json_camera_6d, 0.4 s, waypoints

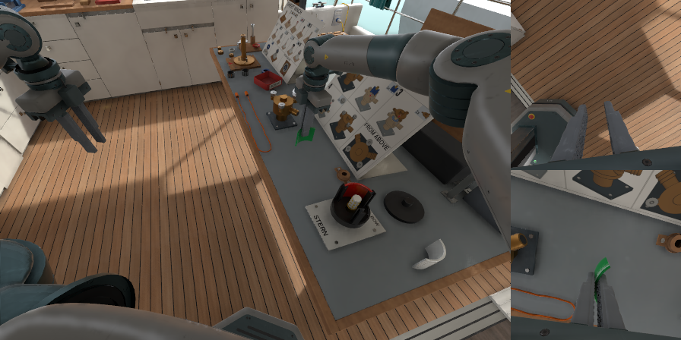R 168 -133 750, 0 64 77, 34 72 -60, 6. L -422 -71 574, 1 65 76, 14 -76 64, 29. Base. Camera 579, 0 -65 -76
{"right": {"position": [0.168, -0.133, 0.750], "rotation": [0.939, -0.267, 0.218, 0.344, 0.718, -0.604], "gripper": 0.006}, "left": {"position": [-0.422, -0.071, 0.574], "rotation": [-0.990, -0.102, 0.097, 0.140, -0.757, 0.638], "gripper": 0.029}, "base": [0.000, 0.000, 0.000]}

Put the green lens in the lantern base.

{"right": {"position": [0.191, -0.106, 0.687], "rotation": [0.490, -0.664, 0.564, 0.872, 0.370, -0.322], "gripper": 0.000}, "left": {"position": [-0.422, -0.071, 0.574], "rotation": [-0.990, -0.103, 0.096, 0.140, -0.757, 0.639], "gripper": 0.029}, "base": [0.000, 0.000, 0.000]}
